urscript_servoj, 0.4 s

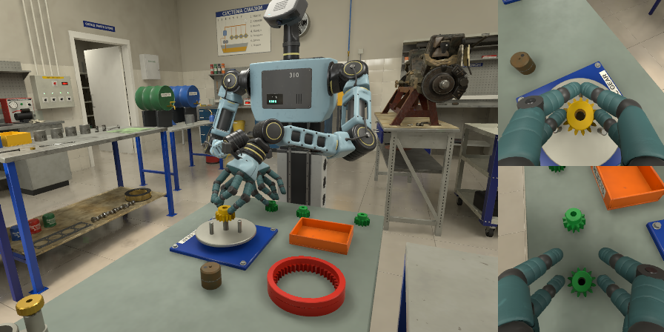R joints 10 19 -42 113 -137 70 -122, 381 53 49, 14 66 -74, 98 -20 0, 39, tips 19 -28 131, 19 28 131, -19 28 131, -19 -28 131. L joints 40 13 -45 85 -156 63 -72, 625 9 110, 61 -33 -72, -47 -89 0, 0, tips 19 6 130, 19 -7 131, -19 -25 131, -19 24 131. Torso joints 718. Base. Camera 1226 390 382, -87 -43 -25, -44 90 -3
servoj([0.1787, 0.3235, -0.7254, 1.9700, -2.3890, 1.2243, -2.1217]) # right
rq_move(166) # right
set_thumb([0.019, -0.028, 0.131]) # right
set_index([0.019, 0.028, 0.131]) # right
set_middle([-0.019, 0.028, 0.131]) # right
set_ring([-0.019, -0.028, 0.131]) # right
servoj([0.6966, 0.2202, -0.7852, 1.4815, -2.7229, 1.0996, -1.2647]) # left
rq_move(255) # left
set_thumb([0.019, 0.006, 0.130]) # left
set_index([0.019, -0.007, 0.131]) # left
set_middle([-0.019, -0.025, 0.131]) # left
set_ring([-0.019, 0.024, 0.131]) # left
set_torso([0.718])
set_base([0.000, 0.000, 0.0000])

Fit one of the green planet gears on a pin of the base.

servoj([0.1753, 0.3253, -0.7282, 1.9593, -2.3897, 1.2121, -2.1294]) # right
rq_move(207) # right
set_thumb([0.019, -0.019, 0.131]) # right
set_index([0.019, 0.017, 0.131]) # right
set_middle([-0.019, 0.017, 0.131]) # right
set_ring([-0.019, -0.019, 0.131]) # right
servoj([0.6811, 0.2205, -0.7995, 1.4519, -2.7302, 1.0564, -1.2644]) # left
rq_move(254) # left
set_thumb([0.019, 0.004, 0.130]) # left
set_index([0.019, -0.004, 0.129]) # left
set_middle([-0.019, -0.019, 0.130]) # left
set_ring([-0.019, 0.018, 0.130]) # left
set_base([0.000, 0.000, -0.0001])
